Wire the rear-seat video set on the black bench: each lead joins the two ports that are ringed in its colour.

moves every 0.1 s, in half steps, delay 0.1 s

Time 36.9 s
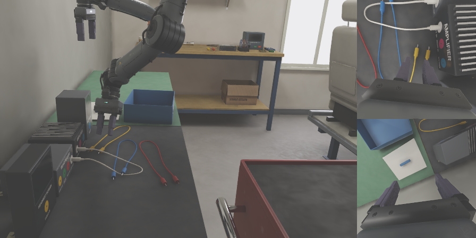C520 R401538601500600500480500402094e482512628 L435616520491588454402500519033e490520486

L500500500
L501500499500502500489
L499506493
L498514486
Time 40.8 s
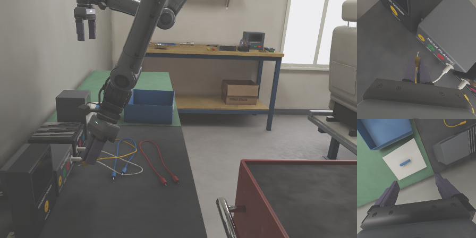C520 R401538601500600500480500402094e482512628 L438610451463588472440500580011e491481443

L506502403500528500500
L507504404500528500500
L508506406500528500500
L504508410500528500500
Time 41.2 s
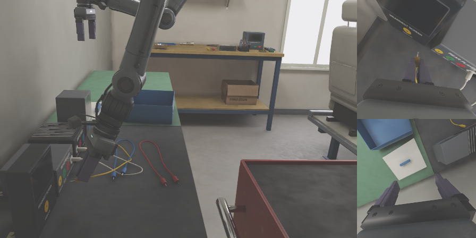C520 R401538601500600500480500402094e482512628 L440611430458588481459500591011e491476441

L496514428500530500500
L490522447500530500500
L484528468500528500500
L482528484500524500500
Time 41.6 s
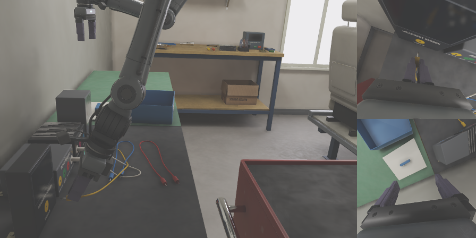C520 R401538601500600500480500402094e482512628 L438615415454588491481500598011e492482444

L485522495500516500500
L489514500500510500500
L494506500
hold
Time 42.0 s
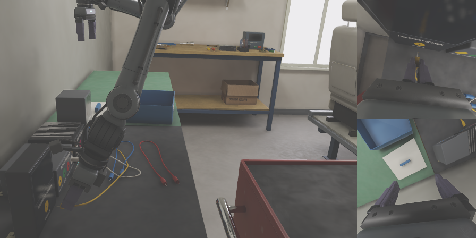C520 R401538601500600500480500402094e482512628 L435619414453588497492500600011e490491450

hold
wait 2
L496500498
L493500498
L487498501499502501500
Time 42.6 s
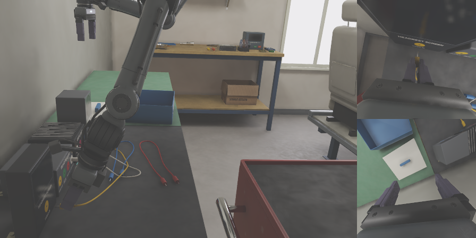C520 R401538601500600500480500402094e482512628 L435619414453588496492500600011e489492450

L483498499
L482498498500500500500
L479498498
L479498498
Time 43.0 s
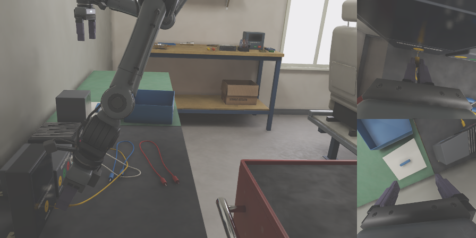C520 R401538601500600500480500402094e482512628 L432619414453588496492500600011e488493451

L480498499
L476494498500500503500
L468492497
L463490496500500506500
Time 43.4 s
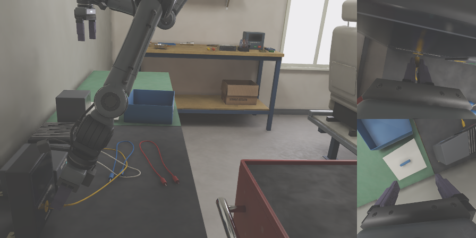C520 R401539601500600500480500402094e482512628 L429618413454589497492500600011e486494453

L456488497498500507500
L453486497
L456486497498500510500
L455484495
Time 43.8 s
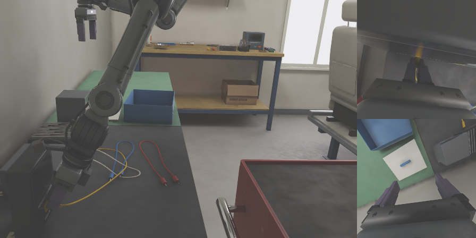C520 R402539601500600500480500402094e482512628 L427619413456590496492500600011e484494453

hold
hold
hold
L470488497500500511500
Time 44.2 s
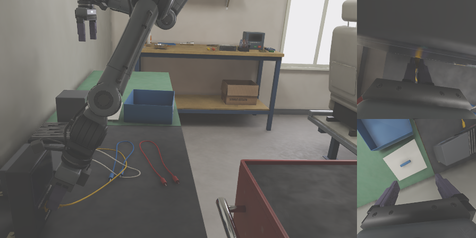C520 R402539601501600500480500402094e482512628 L427619413456590496493500600011e483494454

L482492498500500508500
L492496500
L501500501500500506515
L504500502
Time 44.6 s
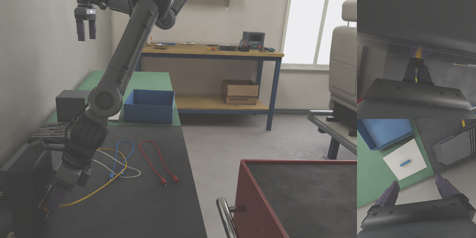C520 R401539601500600500480500402094e482512628 L427619413454589496493500600011e484494454

hold
L503500500500500500500
L503500500
hold
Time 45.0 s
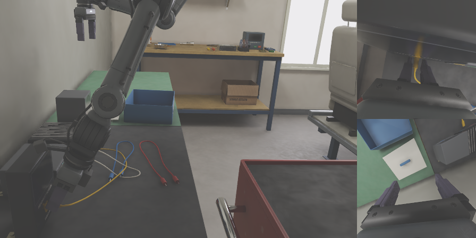C520 R401538601500600500480500402094e482512628 L427619413453588496493500600026e485495454

hold
hold
hold
L506494500
L510484502
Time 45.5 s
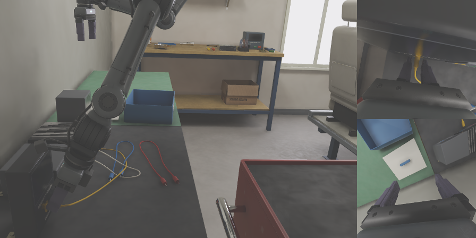C520 R401538601500600500480500402094e482512628 L427619413453588496493500600026e485494453

L517472501500498500500
L521464508
L523464525501492499500
L522470545502486496500
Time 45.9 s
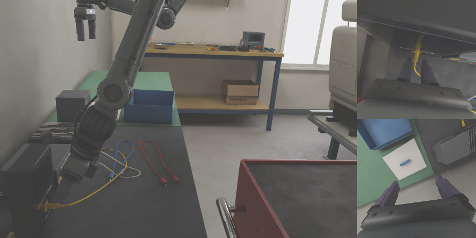C520 R401538601500600500480500402094e482512628 L432612415454588495491501600026e488485446

L517482569502480496500
L513492583500474494500
L512500593502470493500
L509502595503470494500
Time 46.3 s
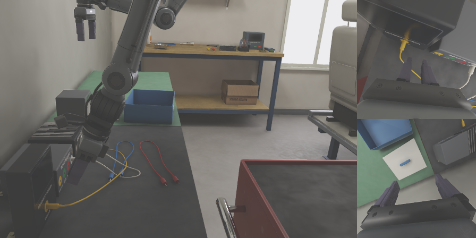C520 R401538601500600500480500402094e482512628 L435609430458590488474501596026e489474441

L509502595505470493500
L509502595505468493500
L509502592503468494500
L510502594505470493500
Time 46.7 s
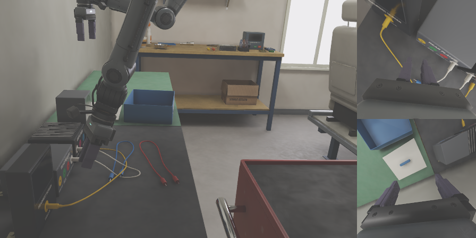C520 R401538601500600500480500402094e482512628 L437609451466592481451500587026e488475441

L509502595505470493500
L507502594505470493503
L510502594505468493500
L510502594504468496500
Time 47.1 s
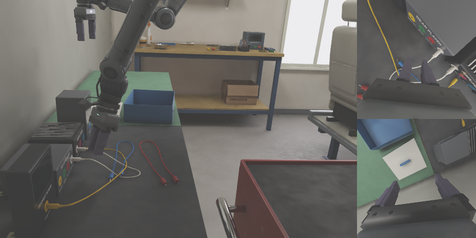C520 R401538601500600500480500402094e482512628 L440609472476594478433500574026e488483445

L509502595504470496500
L510502594506470495500
L509502595506468495500
L510502594507468496500
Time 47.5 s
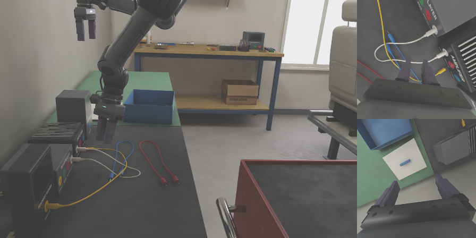C520 R401538601500600500480500402094e482512628 L441609493484596477417500556029e488494453

L510504594507470496500
L510506591506470497500
L509510592506470497500e506556568
L510516591506470497500
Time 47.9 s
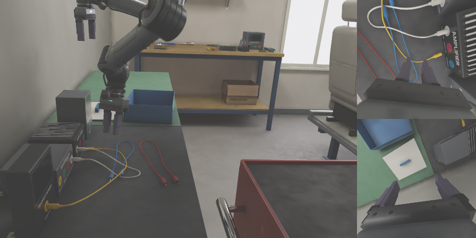C520 R401538601500600500480500402094e482512628 L444610513492597479406500534029e490508465

L508520580506474497500
L507522567504478499500
L504518545503484500500
L503512530503490500500
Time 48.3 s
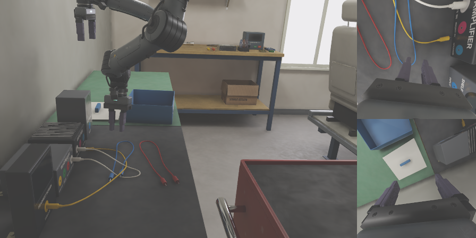C520 R401538601500600500480500402094e482512628 L445615530497598482401500516029e491517480

L502506514
hold
hold
hold
L500506494500500500486
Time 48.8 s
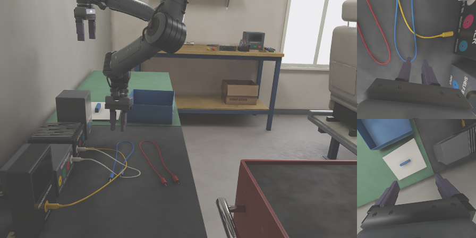C520 R401538601500600500480500402094e482512628 L445616533498598482401500513029e491519483

L500512492
L499522484
L498530483
L498534483
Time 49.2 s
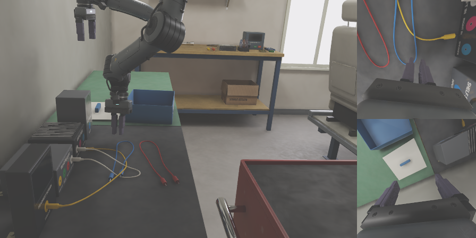C520 R401538601500600500480500402094e482512628 L446620530498598482401500513015e490518482

L500532489
L502528493
L499522496
L499516499
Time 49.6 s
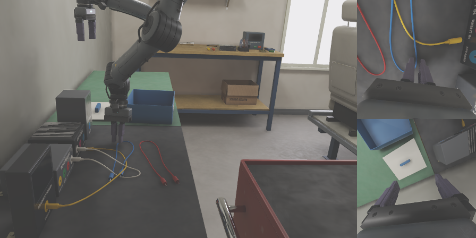C520 R401538601500600500480500402094e482512628 L445626528498598482401500513015e488518482

L501510499
L501506499
hold
hold
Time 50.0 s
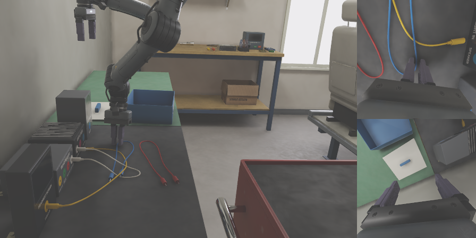C520 R401538601500600500480500402094e482512628 L445628527498598482401500513015e487518483

L500500500500500500485
hold
hold
hold
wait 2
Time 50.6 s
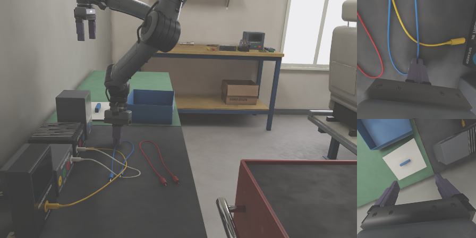C520 R401538601500600500480500402094e482512628 L445628527498598482401500513003e487518483

hold
hold
Le514504503
Le535510509
L501500501e549514515
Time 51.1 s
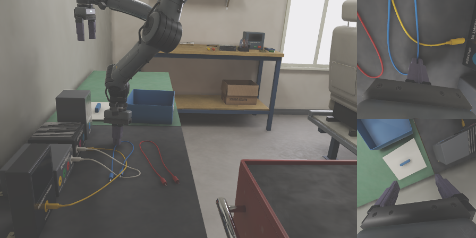C520 R401538601500600500480500402094e482512628 L445628527498598482401500513003e488518483

Le552514518
Le549514520
Le547512522
Le544512525
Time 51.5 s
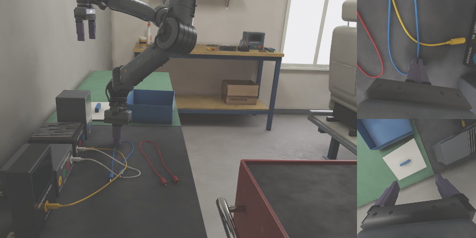C520 R401538601500600500480500402094e482512628 L445628528498598483401500513003e499522487

Le541510527
L501498501e536508527
L500492506500502500500e522504515
L498482513503504500500e510500502
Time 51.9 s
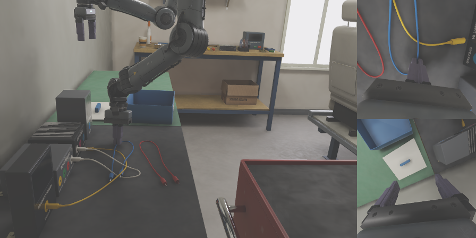C520 R401538601500600500480500402094e482512628 L446628528498598483401500513003e508524493

L496466522503506500500e510498499
L497452532504508499500e513498499
L497440544507510499500e515500505
L494432546507510499500e517502509
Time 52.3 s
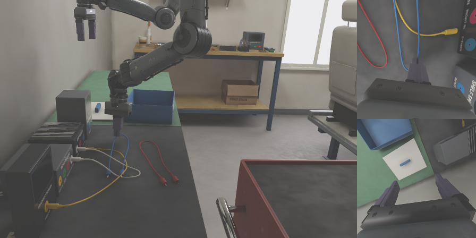C520 R401538601500600500480500402094e482512628 L445619534497599486402500519003e511524494

L496430549506512497500e516504518
L495428551506512497500
L496430549506512497500
L495430548506512497500
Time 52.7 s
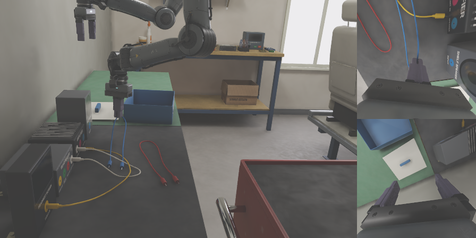C520 R401538601500600500480500402094e482512628 L444603544497600491404500527003e515524497

L495430548506512497500
L494430549506510497500
L495430548506510497500
L495432548506512497500
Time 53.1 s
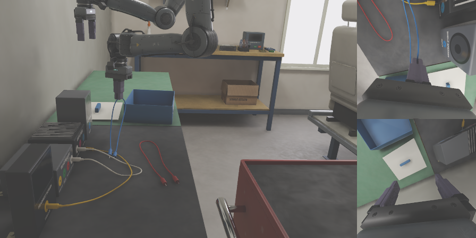C520 R401538601500600500480500402094e482512628 L443588555499600496406500535003e517526506

L495440542504510499500
L496448537504508499500
L499464525503506497500
L501480516501504499500
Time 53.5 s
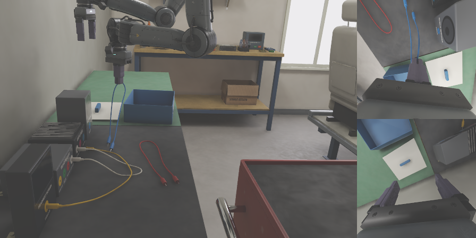C520 R401538601500600500480500402094e482512628 L442575564500600499409500542003e518526516

L500490506
L499496501
hold
hold
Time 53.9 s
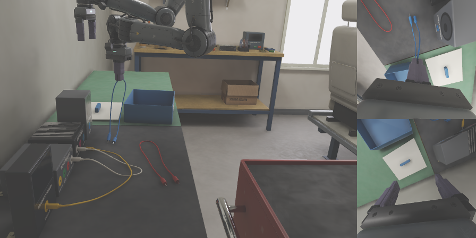C520 R401538601500600500480500402094e482512628 L442573565500600500410500543003e517527518

L500500500500504500500
L503500500499510501500
L506498500497518503500
L506496500494524503500
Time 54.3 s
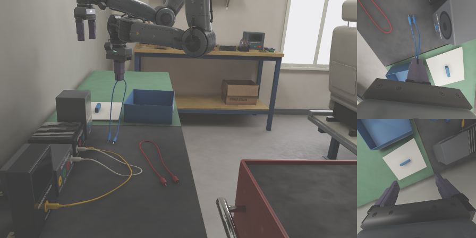C520 R401538601500600500480500402094e482512628 L442573565499600499412500548003e517527518

L506494500493530504500
L507492499493536504500
L510494499494538505500
L508494500493536507500
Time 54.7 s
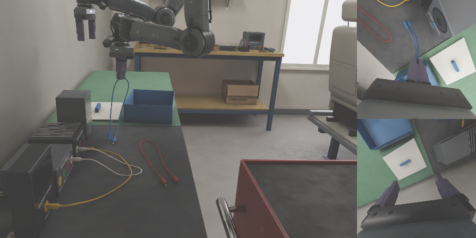C520 R401538601500600500480500402094e482512628 L444572565495600494427500568003e516527514

L509494498493536507500
L508492500495536507500
L510494502497536508500
L508494500497536508500
